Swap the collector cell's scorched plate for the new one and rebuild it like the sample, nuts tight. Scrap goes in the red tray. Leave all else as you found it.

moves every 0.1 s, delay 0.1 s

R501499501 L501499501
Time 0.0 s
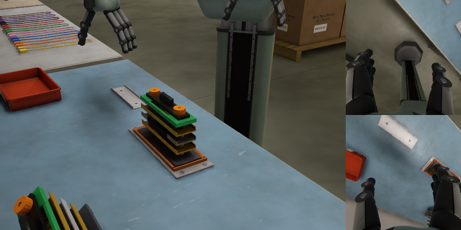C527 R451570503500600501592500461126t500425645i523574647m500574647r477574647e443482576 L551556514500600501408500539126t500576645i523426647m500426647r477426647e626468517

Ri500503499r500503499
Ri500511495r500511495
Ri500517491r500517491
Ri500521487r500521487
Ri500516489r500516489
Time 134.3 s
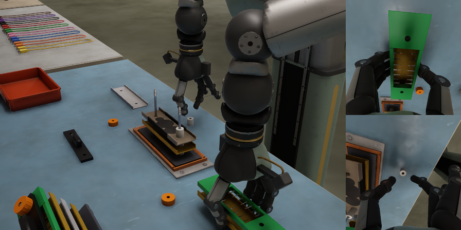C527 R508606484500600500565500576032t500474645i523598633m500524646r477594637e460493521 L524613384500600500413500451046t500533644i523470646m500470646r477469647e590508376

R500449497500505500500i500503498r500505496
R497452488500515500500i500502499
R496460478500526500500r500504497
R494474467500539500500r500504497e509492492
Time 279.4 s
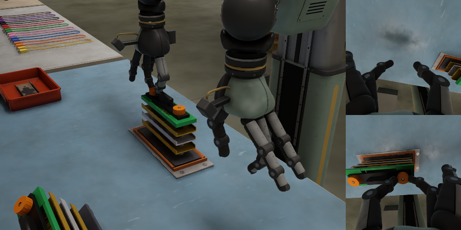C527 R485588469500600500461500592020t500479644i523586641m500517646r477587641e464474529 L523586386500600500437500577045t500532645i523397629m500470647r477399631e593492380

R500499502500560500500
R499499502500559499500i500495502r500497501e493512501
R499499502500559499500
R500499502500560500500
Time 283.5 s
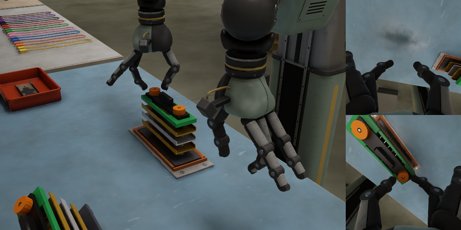C527 R485586469500600500400500498032t500475644i523602629m500525647r477601631e470467528 L523586386500600500437500577045t500532645i523397629m500470647r477399631e593491380

R501502501500467501500
hold
hold
R499499502499500500500
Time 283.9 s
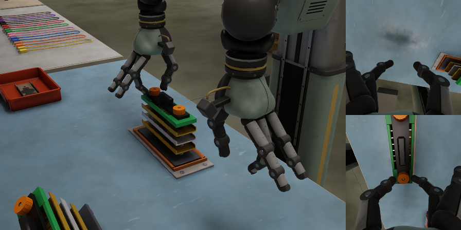C527 R485588469500600500415500448032t500475644i523602629m500525647r477601631e474464525 L523586386500600500437500577045t500532645i523397629m500470647r477399631e593491380

hold
R501500501500500500500
hold
R501499501t500501501m500498500r500502498
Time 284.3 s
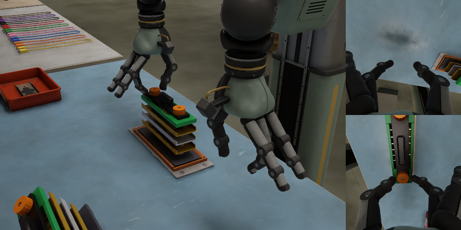C527 R484588469500600500415500448032t500475644i523602629m500525647r477601631e474464526 L523586386500600500437500577045t500532645i523397629m500470647r477399631e593491380

Rt500504501m500495500
R501499502500501500500t500504500m500495500
Rt500505500m500495500
R501500501t500506500m500495500
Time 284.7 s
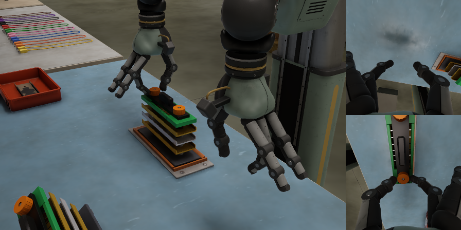C527 R485588469500600500414500448026t500477645i523602629m500521647r477600631e474464526 L523586386500600500437500577045t500532645i523397629m500470647r477399631e593491380

Rm500499500
R500500501500501500500t500505498i500499501m500491497r500501499
R500500501500507500500t500510495i500495505m500481492r500498501
R500500501500517500500t500515493i500494505m500474488r500495504
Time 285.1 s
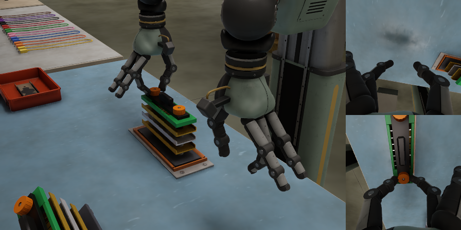C527 R485588469500600500413500450022t500480645i523602629m500520647r477600632e474464525 L523586386500600500437500577045t500532645i523397629m500470647r477399631e593491380

R500499501499535499500i500494505m500476490r500494505
R500499502499550499500t500515494i500494505r500495503
R501499502500557500500i500494505r500497502
R501499502501559500500i500493505r500497502e490512502
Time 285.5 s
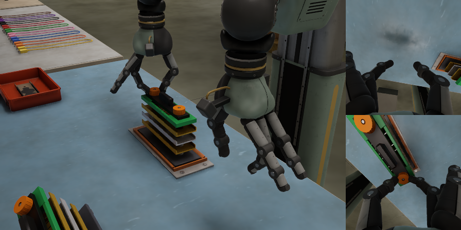C527 R485588469500600500400500506020t500480644i523595635m500518646r477591638e470468527 L523586386500600500437500577045t500532645i523397629m500470647r477399631e593491380

R501499502500560499500r500494504
R501499502500560499500
R501499502500559500500i500497502r500497502e491512502
R501499502500559500500i500496502
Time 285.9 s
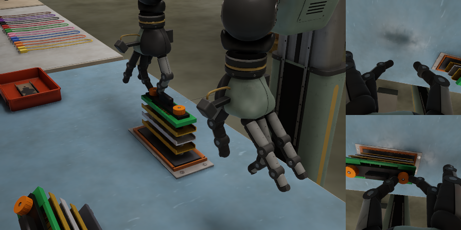C527 R485588469500600500442500581020t500480644i523589640m500518646r477586642e465474529 L523586386500600500437500577045t500532645i523397629m500470647r477399631e593491380

R501499502500560499500
R501499502500560499500e492513501
R501499502500559500500t500516494i500496502
R501499501500559500500
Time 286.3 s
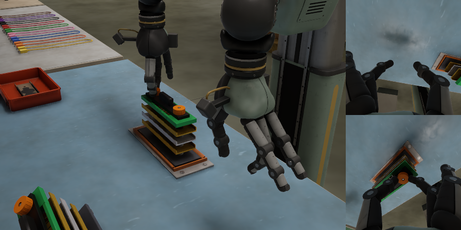C527 R485588469500600500528500596020t500480644i523585642m500518646r477586642e461479530 L523586386500600500437500577045t500532645i523397629m500470647r477399631e593491380

R501498501500558499500
R501498502500559499500i500497501r500501499e495511501
R501499502500560500500
R501499502500558500500i500497501r500499500
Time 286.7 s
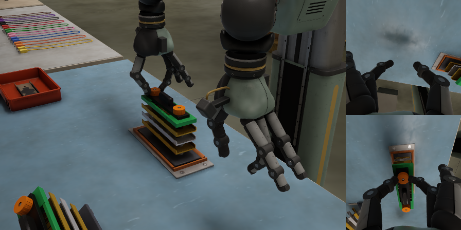C527 R485588468500600500592500539020t500480645i523580644m500518646r477586642e458485531 L523586386500600500437500577045t500532645i523397629m500470647r477399631e593491380

R501498502500559499500i500498501r500497501
R501499501500555499500e500500499
R501499501500535500500r500495502
R501498502500512500500r500495502e503494498
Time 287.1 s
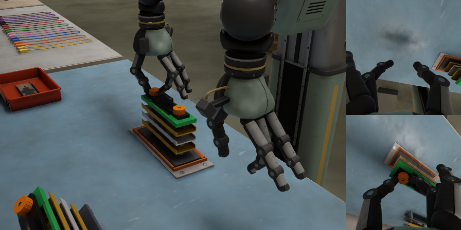C527 R485588468500600500591500459020t500480645i523578645m500518646r477583643e456489531 L523586386500600500437500577045t500532645i523397629m500470647r477399631e593491380

hold
hold
R501498502500499500500t500512495m500483493
Rt500504499m500494498
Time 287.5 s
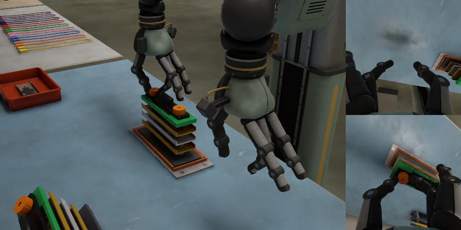C527 R485588468500600500589500455020t500480645i523578645m500518646r477579644e457487531 L523586386500600500437500577045t500532645i523397629m500470647r477399631e593491380

R501499502500499500500t500499500m500501500r500501500
hold
Rt500499500
R501499501499498500500m500501500
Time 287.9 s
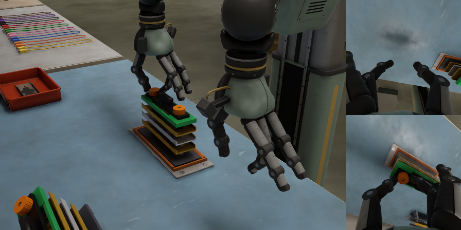C527 R485588469500600500590500456024t500478645i523578645m500520647r477580644e457487531 L523586386500600500437500577045t500532645i523397629m500470647r477399631e593491380

R501498501499490500500t500497500m500503500
R500496501500479501500t500496500m500504500
R500493502500463501500
R501491502500449500500t500498500i500511494r500510494e507484501
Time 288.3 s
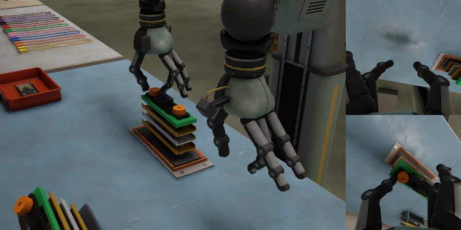C527 R485587468500600500598500478030t500475645i523578645m500522647r477580644e457486531 L523586386500600500437500577045t500532645i523397629m500470647r477399631e593491380

R500491501500443500500i500516491m500501500r500514492e509482500
R500493502500442501500i500516490m500501500r500515490e509484499
R500496502500442501500i500513491r500512491e507487499
R501498501500441501500i500510492r500509493e507488498
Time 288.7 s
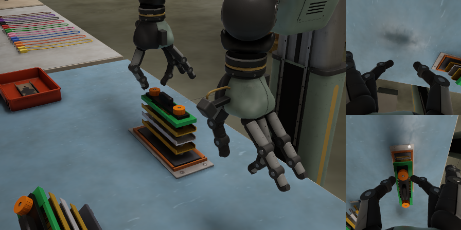C527 R485584469500600500581500558032t500474645i523593636m500524647r477594636e461479531 L523586386500600500437500577045t500532645i523397629m500470647r477399631e593492380

R500499501499441500500
R500500502500441500500i500504497r500504497e509488497
R500500502500442501500i500502498
R500499501499442501500
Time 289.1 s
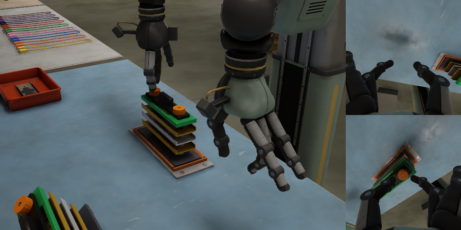C527 R485584469500600500505500600032t500474645i523602629m500524647r477602630e464473531 L523586386500600500437500577045t500532645i523397629m500470647r477399631e593491380

R500499502500442500500e510488497
R500499502500442500500i500504497
R500501501499442501500i500504496
R500503501499442501500e512491493
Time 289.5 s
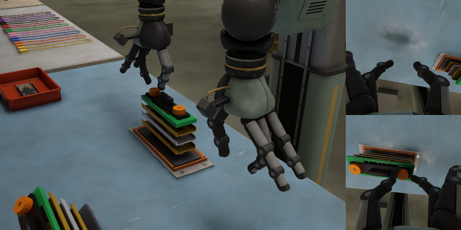C527 R485584469500600500426500568032t500474645i523600632m500524647r477602629e469468529 L523586386500600500437500577045t500532645i523397629m500470647r477399631e593491380

R500505501500442501500i500504497
R501507501500443500500
R501506501500441500500i500503497
R500504502500446501500e513493491
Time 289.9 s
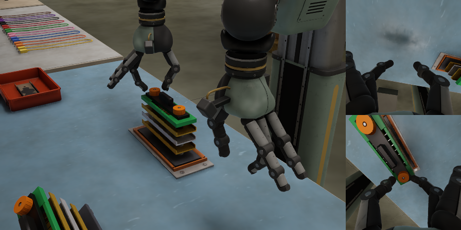C527 R485587469500600500401500486033t500474645i523602629m500524647r477602629e474464526 L523586386500600500437500577045t500532645i523397629m500470647r477399631e593491380

R500502502500466501500e510495494
R501500501499489500500
hold
hold
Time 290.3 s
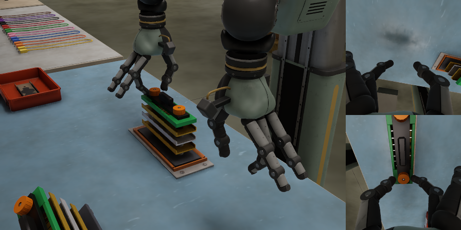C527 R485588469500600500415500448033t500474645i523603629m500524647r477602629e477462524 L523586386500600500437500577045t500532645i523397629m500470647r477399631e593492380

R500500502t500502500m500498500
R500500501500501500500t500505500m500495500
Rt500505500
Rt500505500m500495500
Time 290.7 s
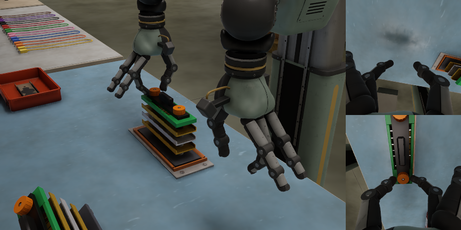C527 R485588468500600500414500448027t500476645i523603629m500521647r477602629e477462525 L523586386500600500437500577045t500532645i523397629m500470647r477399631e593492380

Rt500505500m500495500
R500499502500501500500t500501500m500495500
R500499502500507500500t500503499i500499501m500495499
R500500501500517500500t500509496i500495504m500486494r500496504
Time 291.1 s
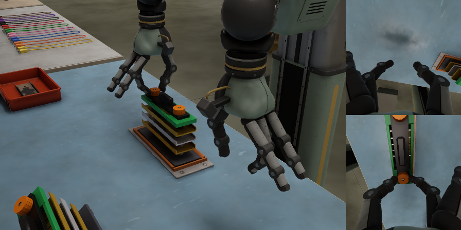C527 R485588469500600500413500450022t500479645i523603629m500518647r477602629e477462525 L523586386500600500437500577045t500532645i523397629m500470647r477399631e593492380

R500500502500535499500t500516494i500494505m500478490r500494505
R500499502500551499500t500517493i500494505m500477489r500494505
R501499502500558500500i500494505m500477490r500494505e488511502
R501499502500559500500i500494505r500494505
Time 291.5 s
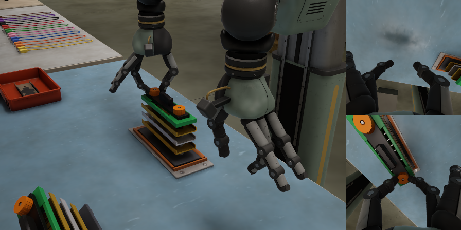C527 R485588469500600500400500507019t500480645i523597634m500517646r477597634e473465526 L523586386500600500437500577045t500532645i523397629m500470647r477399631e593492380

R501499502500559500500i500493505r500493505
R501499502500559499500i500493504e489513503
R501499502500558499500i500493504
R501499502500559500500i500493504r500496502
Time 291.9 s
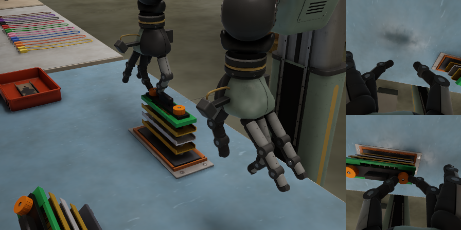C527 R485588469500600500442500582019t500480645i523588640m500517646r477590639e468470528 L523586386500600500437500577045t500532645i523397629m500470647r477399631e593491380

R501499501500559500500t500516494i500493504r500495503
R501499501500559499500e491513501
R501499501500559499500i500495502r500495503
R501499501500558500500
